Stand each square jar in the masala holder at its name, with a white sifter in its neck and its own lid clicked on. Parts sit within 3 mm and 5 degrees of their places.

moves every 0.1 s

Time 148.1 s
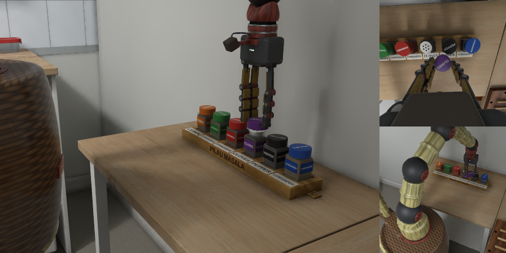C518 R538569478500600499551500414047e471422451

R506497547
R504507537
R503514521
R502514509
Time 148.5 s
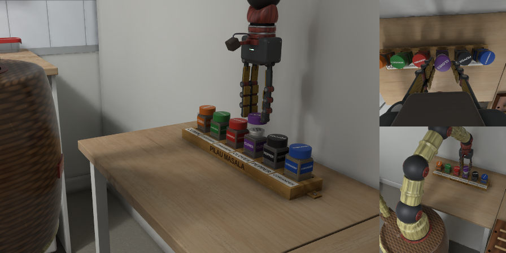C518 R541572491500600499551500414047e473428460

R499509501
hold
hold
hold
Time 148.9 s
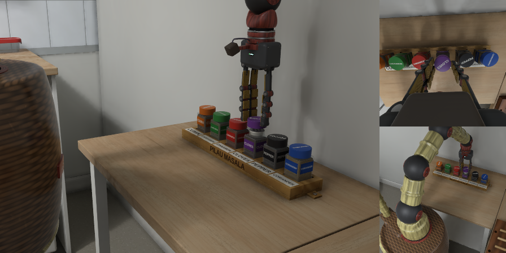C518 R540574492500600500551500414047e473429460

hold
R500501498
R500504497
R499505497
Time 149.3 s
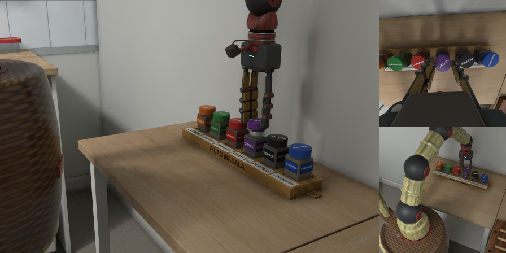C518 R541575491500600500551500414047e474430460

R499505498
R499505499
R499506499
R499506499
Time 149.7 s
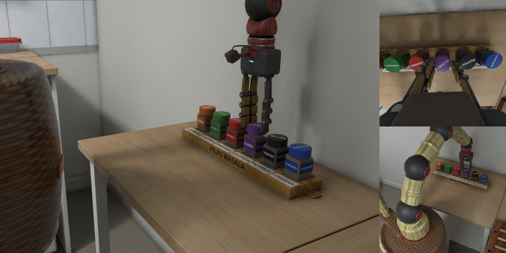C518 R541578491500600500551500414047e475432461

R499504499
R499502499
hold
hold
R499498499500500500510
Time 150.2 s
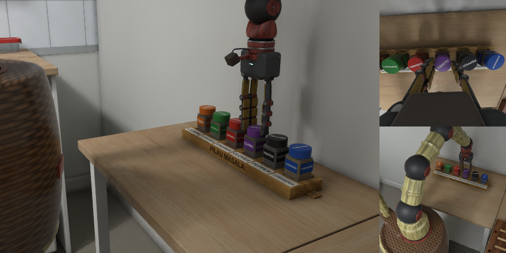C518 R541579491500600500551500414047e476433461

hold
hold
hold
hold
hold
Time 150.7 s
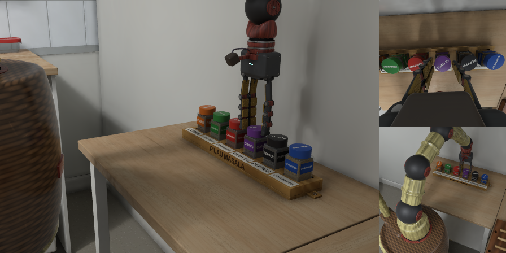C518 R541579491500600500551500414057e476433461

hold
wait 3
R499492499
R500487499
R500486500
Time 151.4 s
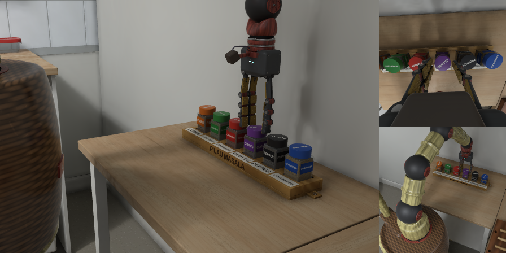C518 R541577491500600500551500414057e475431461

R499491499
R499494499
hold
hold
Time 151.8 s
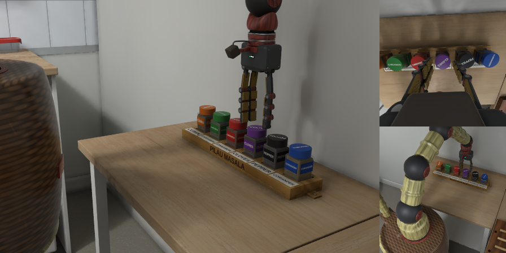C518 R541575491500600500551500414057e474430460

R499499499500500500465
hold
hold
hold
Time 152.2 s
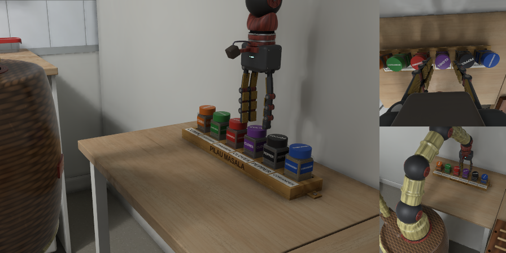C518 R541575491500600500551500414057e474430460

hold
hold
hold
hold
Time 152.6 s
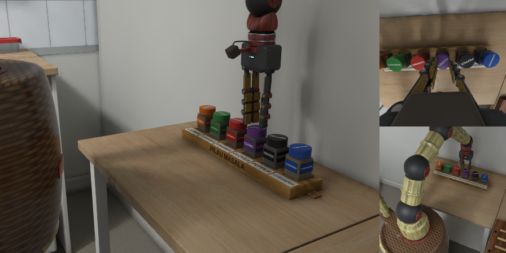C518 R541575491500600500551500414029e474430460

hold
hold
hold
R499502499
R499506499
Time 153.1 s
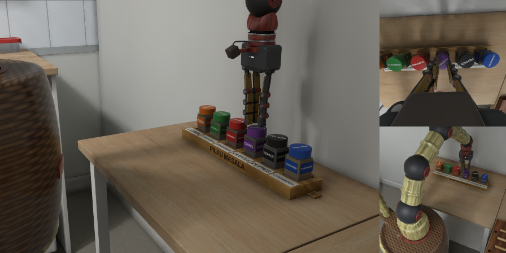C518 R541576491500600500551500414022e474430461

R499509499
R500509499
R499512499
R499515499
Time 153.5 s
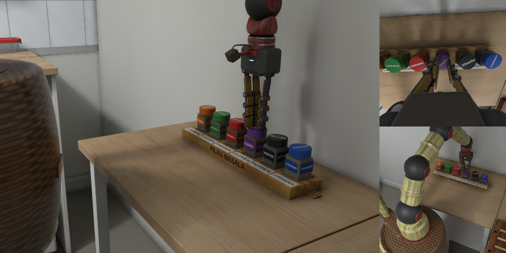C518 R541577491500600500551500414022e476432461

hold
hold
R499504498
R498492498
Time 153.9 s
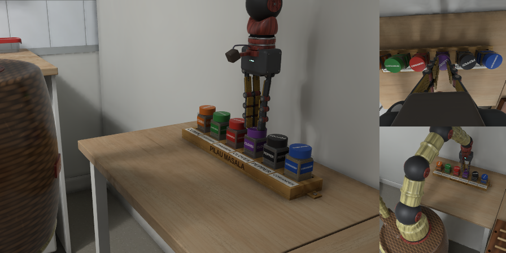C518 R541578491499600500551500414022e476433461

R497474497
R494455495500500499540
R485445491501500499540
R477450487500500500540
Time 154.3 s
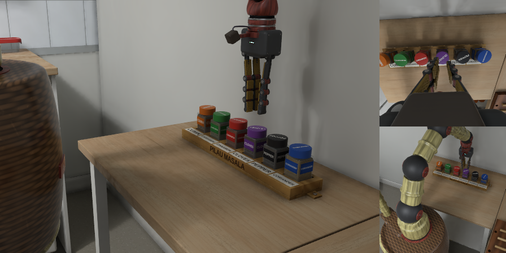C518 R539564490500600500551500414022e469422458

R472468483500500500540
R471486482500500501540
R475498484500500501540
R482499489499500501540
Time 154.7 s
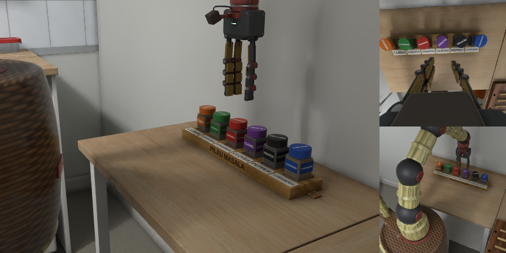C518 R528556484501600501551500414052e460412453

R490499493499500501540
R495498497500500500539
hold
hold
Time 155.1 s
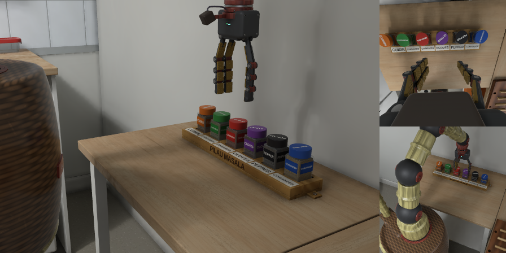C518 R526556483500600500551500414088e459411452

hold
hold
hold
hold
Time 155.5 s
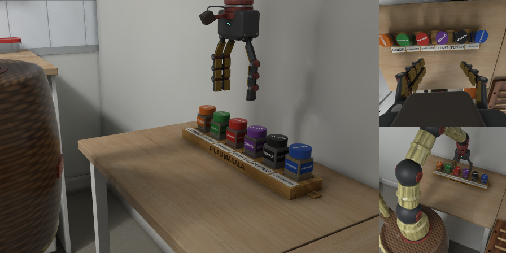C518 R526556483500600500551500414100e459411452

hold
hold
hold
hold
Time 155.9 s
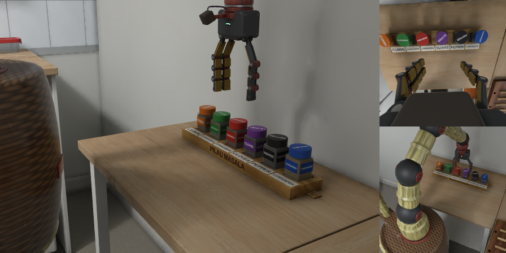C518 R526556483500600500551500414100e459411452

hold
hold
hold
hold
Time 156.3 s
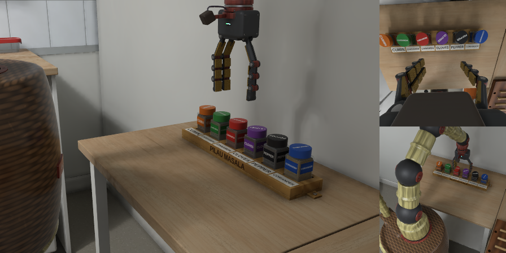C518 R526556483500600500551500414100e459411452

done
